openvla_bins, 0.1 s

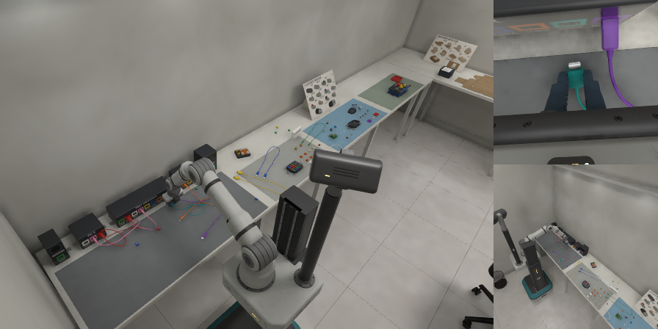R -430 222 1819, -25 58 78, 70 -45 56, 19. Base. Camera 1419, 6 -75 -66

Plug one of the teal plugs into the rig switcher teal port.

128 128 128 128 128 128 68 128 128 128
